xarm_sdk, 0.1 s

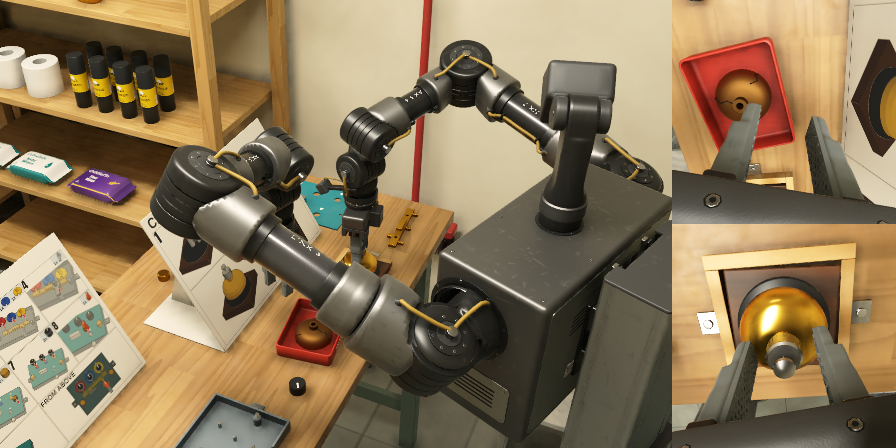R 504 -62 924, 0 0 -100, 48 -88 0, 44. L 483 177 992, 0 0 -100, 100 4 0, 36. Base. Camera -363 864 1929, 57 -57 -59, -71 -71 -1
right.set_servo_cartesian([503.9, -62.2, 923.5, 179.8, -0.1, 28.5])
right.set_gripper_position(338)
left.set_servo_cartesian([483.1, 177.1, 991.5, 179.8, 0.1, 92.3])
left.set_gripper_position(277)
base.move(0.0, 0.0, 0.0)

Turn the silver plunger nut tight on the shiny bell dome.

right.set_servo_cartesian([504.0, -61.8, 928.4, 179.8, -0.1, 29.0])
left.set_servo_cartesian([483.0, 177.1, 991.5, 179.8, 0.1, 92.3])
